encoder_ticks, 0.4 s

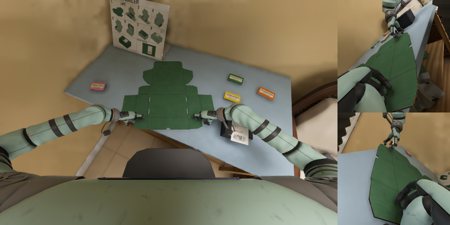R joints 11 53 -32 113 93 -54 -23, 346 -172 753, -6 21 -98, 41 90 17, 28, tips 13 11 91, 13 67 91, 5 36 63. L joints 23 66 -51 115 95 -34 -26, 342 177 754, -6 -22 -97, -42 89 -17, 28, tips 13 -11 90, 13 -67 91, 6 -37 62. Torso joints 237. Base. Head 0 57. Camera 127 0 1340, 42 0 -91, 0 -100 0
2176,2656,1681,3337,3107,1430,1783,28,13,11,91,13,67,91,5,36,63,2305,2800,1465,3354,3130,1657,1752,28,13,-11,90,13,-67,91,6,-37,62,237,0,0,2048,2048,2700

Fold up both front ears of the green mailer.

2180,2648,1675,3338,3094,1431,1794,28,13,10,91,13,67,92,6,36,62,2311,2788,1460,3350,3111,1656,1769,28,13,-11,90,13,-67,91,6,-37,62,237,0,0,2048,2048,2700
